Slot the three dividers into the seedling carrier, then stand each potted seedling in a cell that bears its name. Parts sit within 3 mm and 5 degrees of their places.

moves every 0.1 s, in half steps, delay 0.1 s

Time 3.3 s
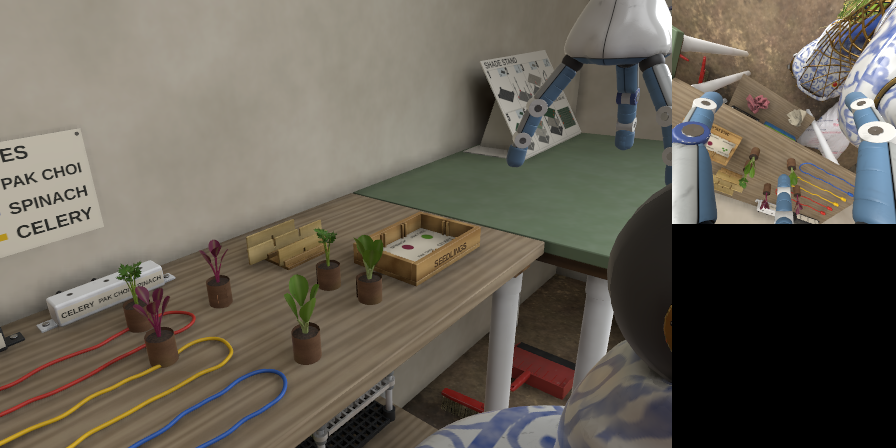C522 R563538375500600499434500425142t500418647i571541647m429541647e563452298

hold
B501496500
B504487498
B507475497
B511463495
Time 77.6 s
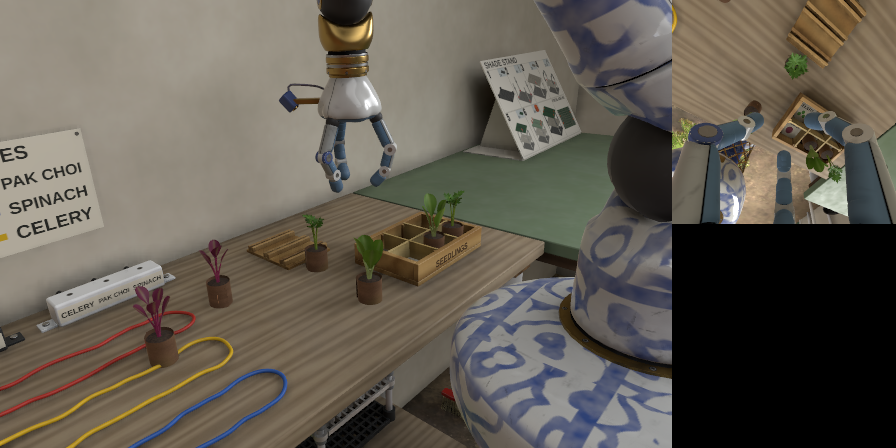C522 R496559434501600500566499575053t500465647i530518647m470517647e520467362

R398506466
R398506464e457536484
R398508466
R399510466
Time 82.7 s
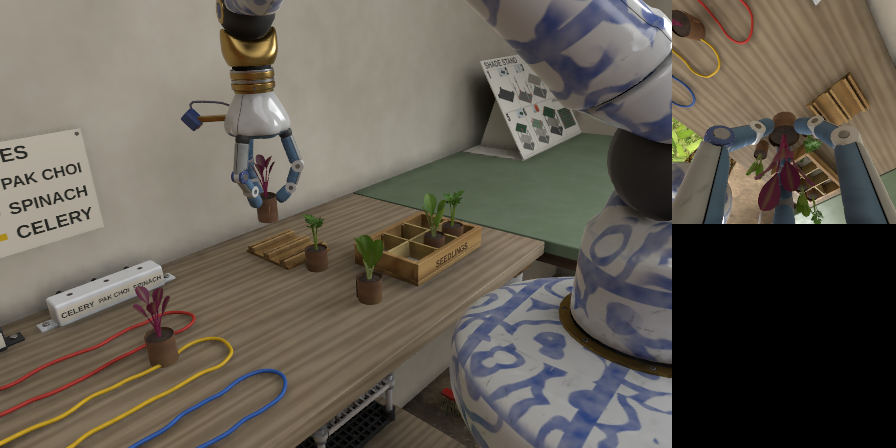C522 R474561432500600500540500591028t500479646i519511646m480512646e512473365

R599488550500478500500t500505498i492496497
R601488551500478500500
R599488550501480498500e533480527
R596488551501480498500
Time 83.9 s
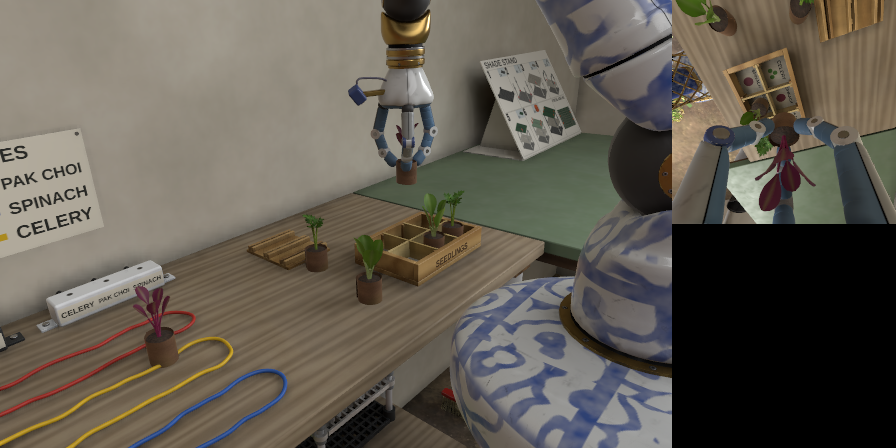C522 R524559457500600500503500600028t500479646i519511646m480512646e530464383

hold
hold
hold
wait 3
R499510497500498500500
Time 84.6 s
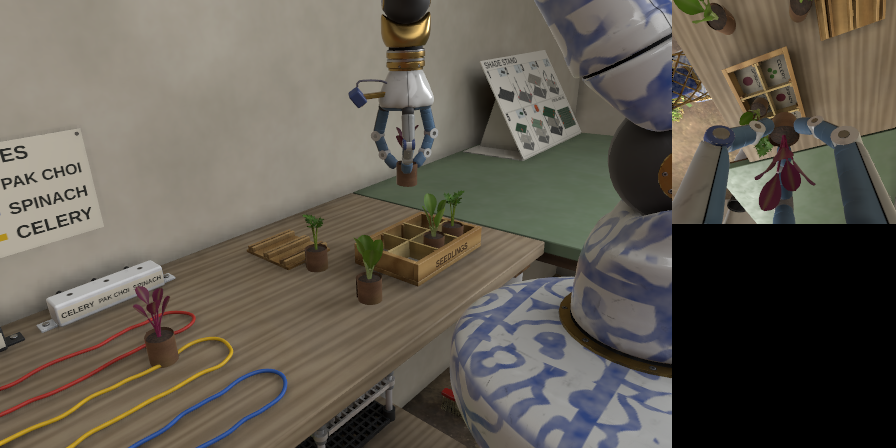C522 R524560457500600500504500600029t500478646i519511646m480512646e530464383

R499522497
R498542499e482514508
R498560499e477522517
R498576499e476526523
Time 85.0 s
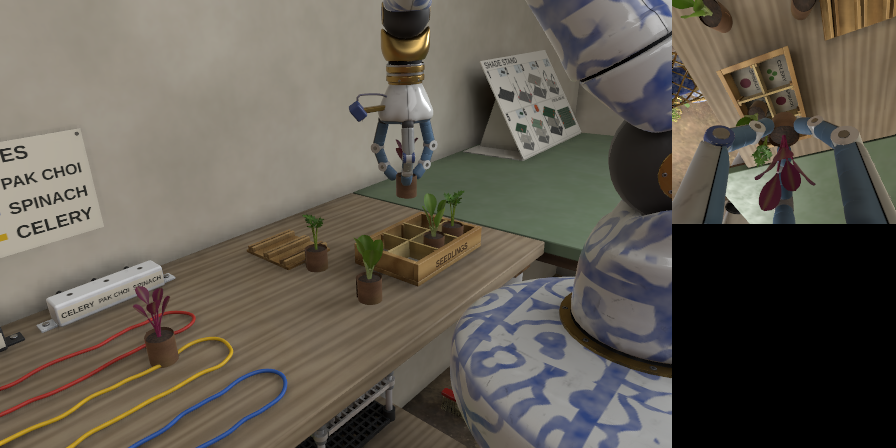C522 R524567457500600500503500600029t500478646i519511646m480512646e528466384

R500580500t500504499i493497498m506496498e477528528
R502570501t500505498i493497497m506495497e482526525
R500552500i492497497m507495497e488520521
R500534500e493512512
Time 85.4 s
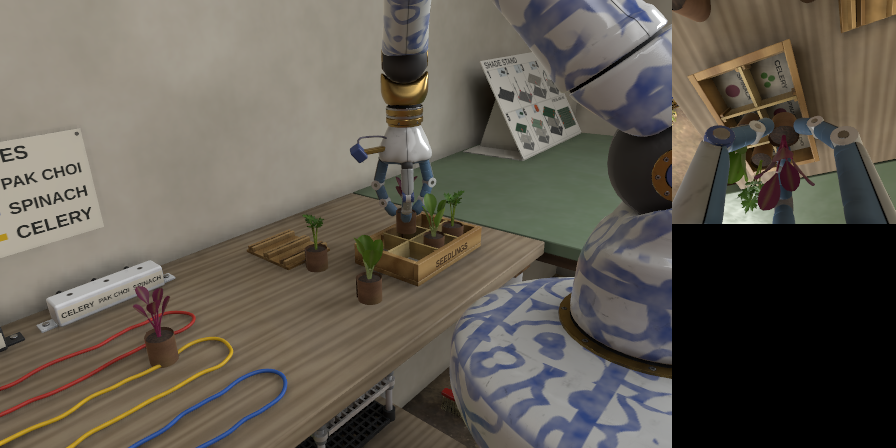C522 R524584457500600499503500600028t500478646i518511646m479511646e523473391

R500520500i493496497e495508509
R500512500t500503499i496497498m505498498e497504503
R500506500e499502502
R500502500
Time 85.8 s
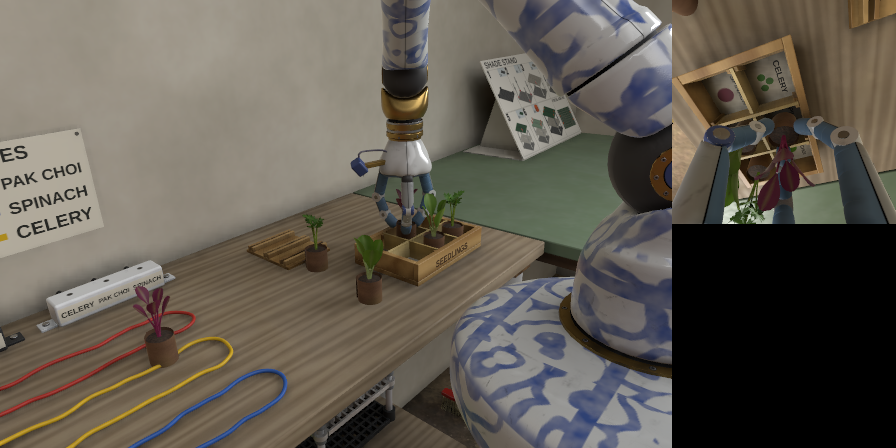C522 R524587457500600500503500600028t500478646i519511646m479511646e522475392

R500500500
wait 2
R500500500t500502499i498499499m502499499
R502502501t500501500i499500500m500499500
Rt500499500i501500500m499500500
Rt500498500i501501500m499501500
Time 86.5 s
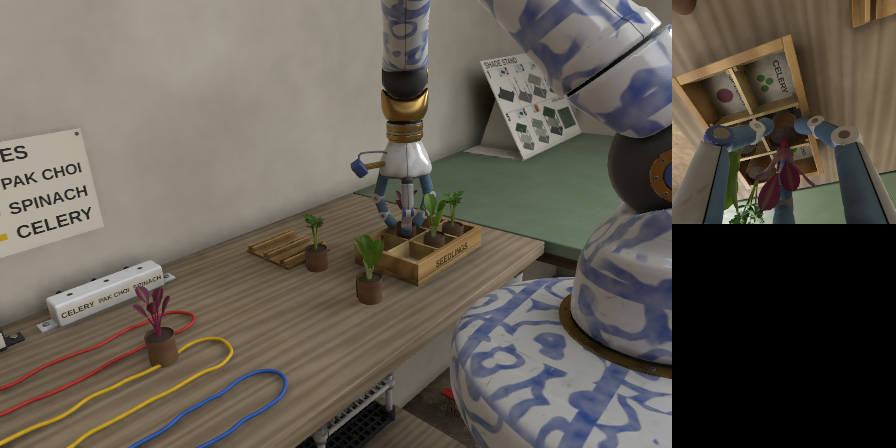C522 R524587457500600500503500600030t500478646i519511646m479512646e522475393

Rt500497500i502501500m498501500
Rt500497500i503501500m498502500
R500498500i503501500
Rt500498500i502501500m500501500
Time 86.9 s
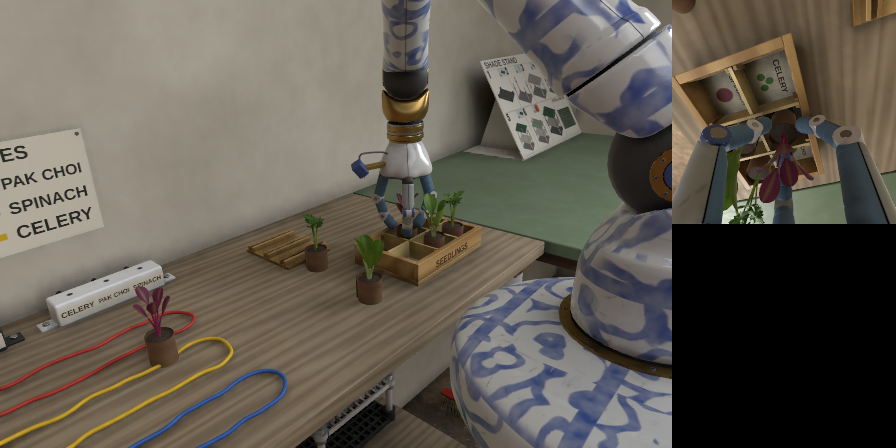C522 R524587457500600500503500600036t500474647i522512646m476513646e522475393

R500498500
Rt500499500i501501500
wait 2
R500486500t500494500i505503500m495502500
R501470498t500492500i507504500m493503500
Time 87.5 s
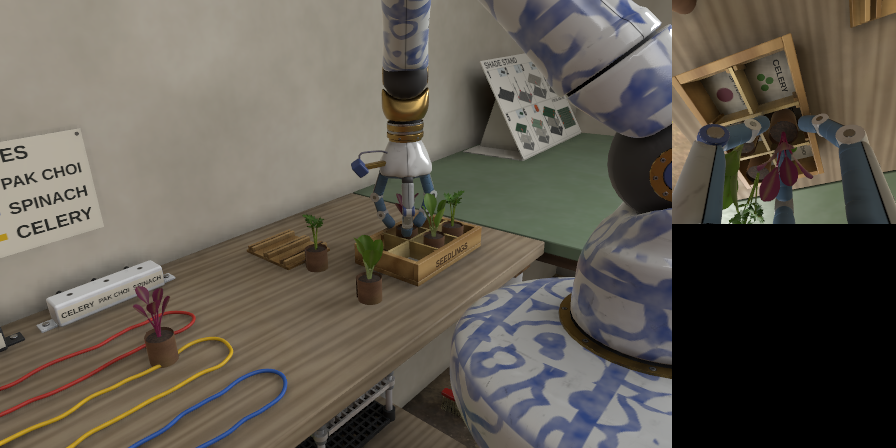C522 R524586457500600500503500600041t500471647i525514647m476514646e522474392

R501448498m494503500
R500426500i503502500
R500408500
R498400495500502500500e526466460
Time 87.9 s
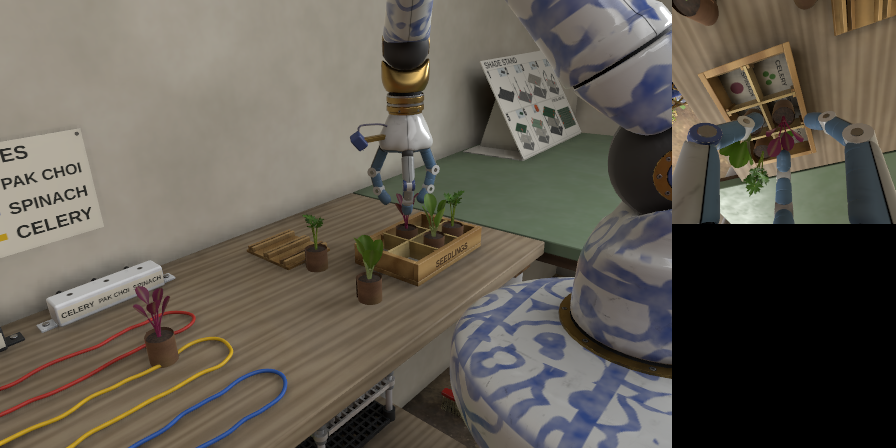C522 R524574457500600500503500600054t500465647i530517647m470517647e525470388

R478408479500508500500e518470451
R455426460500512500500e512476447
R434454443498514499500
R422482434498514499500
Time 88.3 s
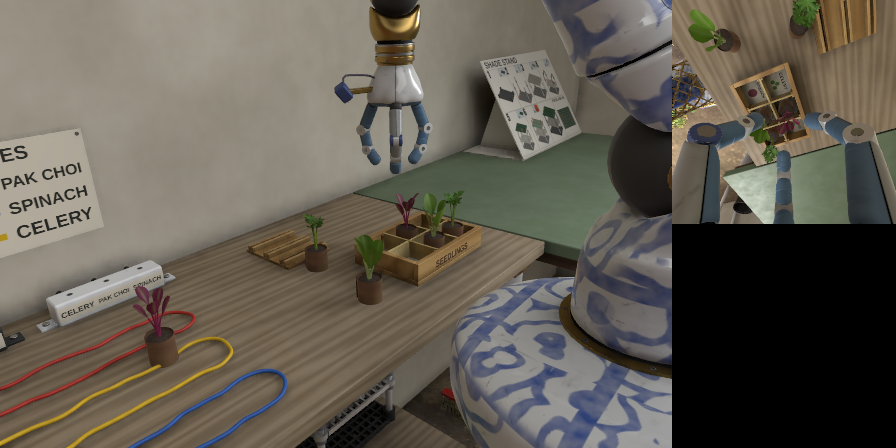C522 R515555449500600500510500599054t500465647i530517647m470517647e530462375

R417502430498514499500
R418510429499514502500
R418514429499514502500
R418514429499514502500e475510459
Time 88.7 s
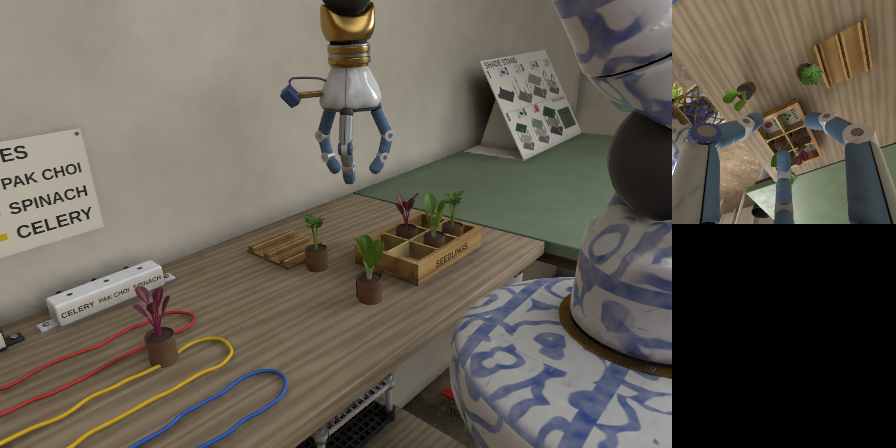C522 R497557434500600501521499598054t500465647i530517647m470517647e528462365

R417514430497514501500e471516457
R418514429498514499500
R419514431500514500500
R417514430499514502500
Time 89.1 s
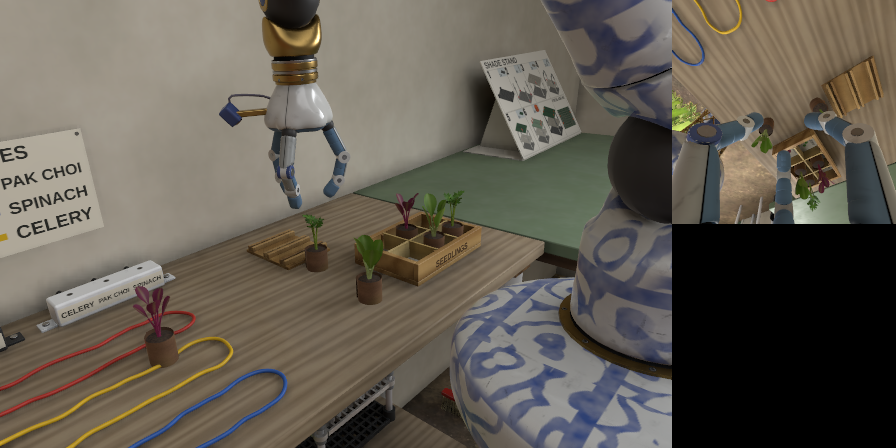C522 R479560419501600501532499595054t500465647i530517647m470517647e521466356

R419514431499512502500
R420514429499512502500
R418514429499514502500e467530462
R418514429499514502500e465536463
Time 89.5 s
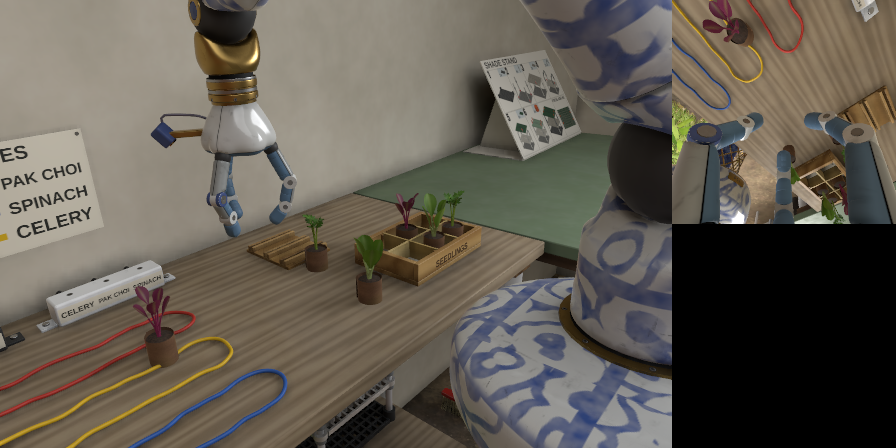C522 R461563403500600501541499591054t500465647i530517647m470517647e514472348

R419514431499514502500e467536468
R424514435499514502500e469538474
R434512443499512502500
R447508454499508502500
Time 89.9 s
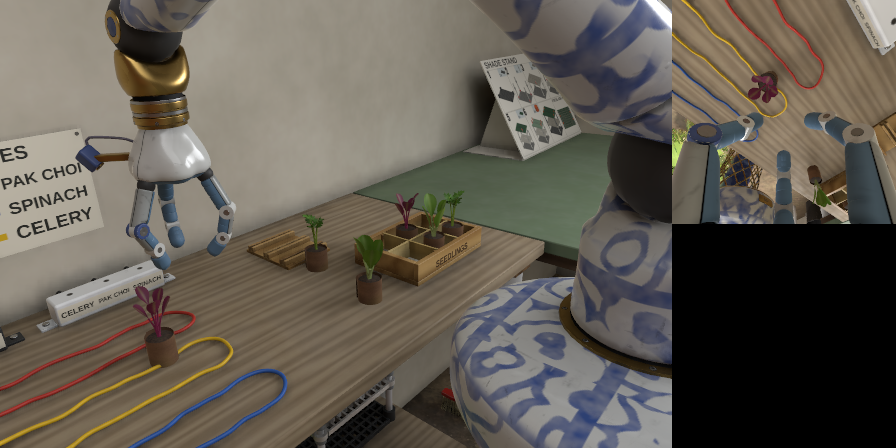C522 R445566390500600501550499586054t500465647i530517647m470517647e507480342

R467504468
R479504481499502502500
R488502491
R493500495
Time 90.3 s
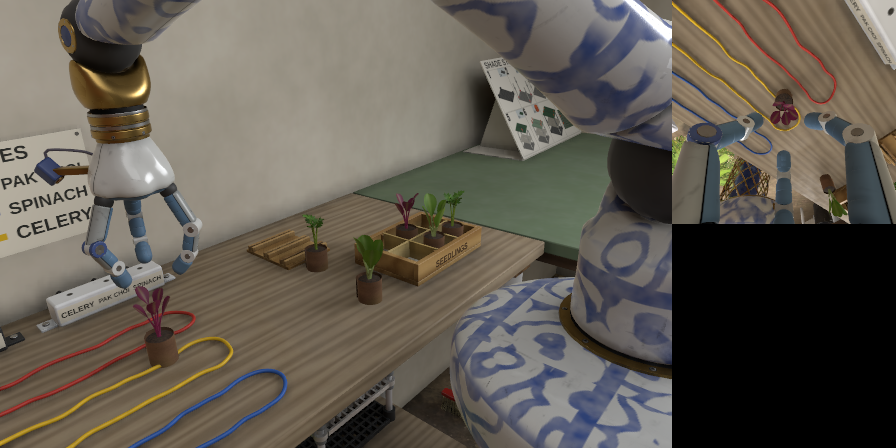C522 R439567385500600501552500585054t500465647i530517647m470517647e505483341

hold
hold
hold
R497508503
R492522504
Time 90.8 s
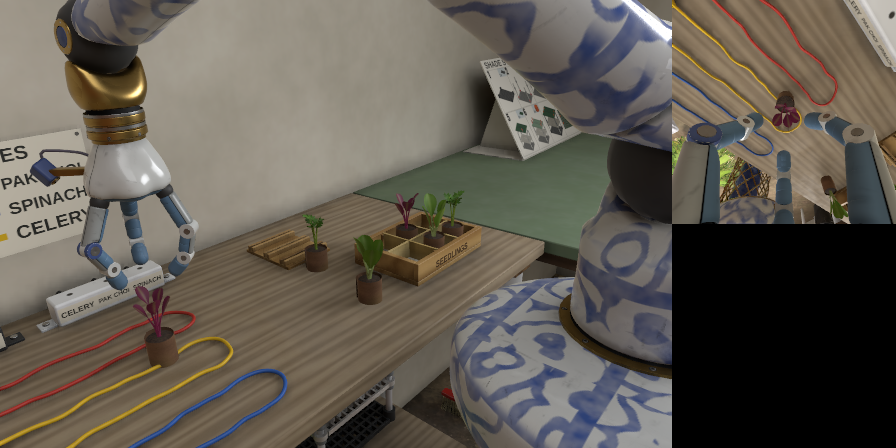C522 R439567384499600500552500585054t500465647i530517647m470517647e505483341

R492546504498502499500
R497564503
R499574502
R501576498
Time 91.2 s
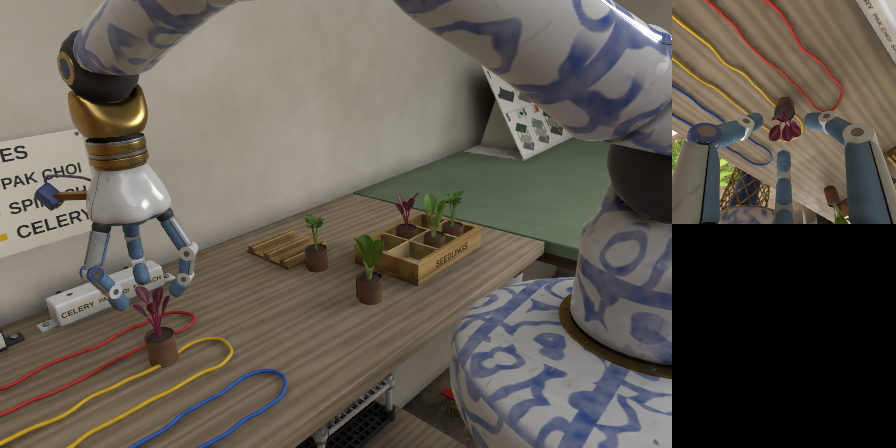C522 R438578385500600500553500585054t500465647i530517647m470517647e501489342

R500560500500500500500e482530496
R499540502
R500522500
R500512500
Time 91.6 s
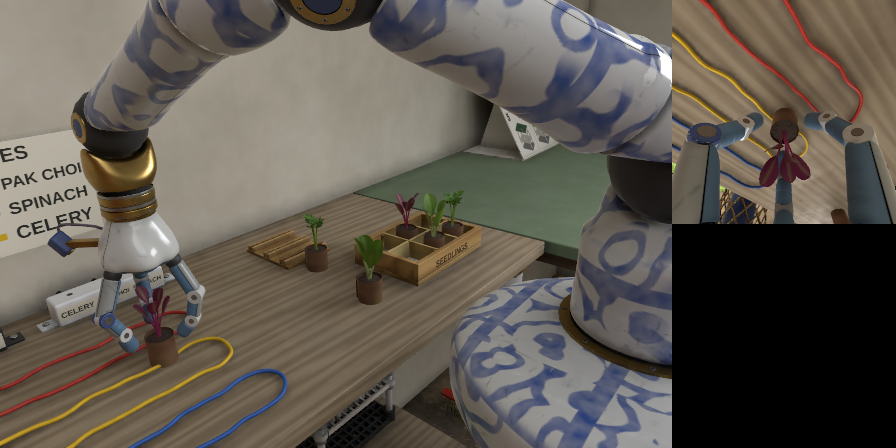C522 R438590385500600499553500585054t500465647i530517647m470517647e498494342

hold
hold
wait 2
Rt500503500i498499500m502499500
Rt500508500i493496500m507496500
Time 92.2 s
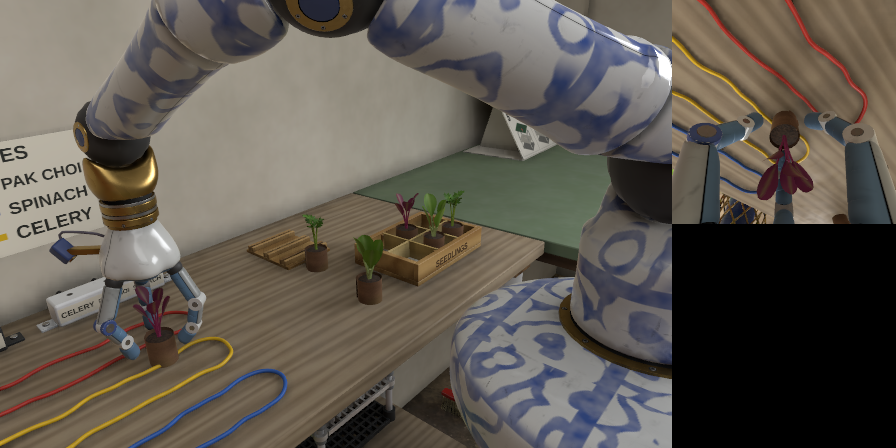C522 R438591385500600500553500585053t500465647i530517647m470517647e498494342

Rt500512500i490494500m510494500
Rt500512500i490494500m510494500
Rt500502499i497499499m503499499
Rt500504498i494496497m506497497
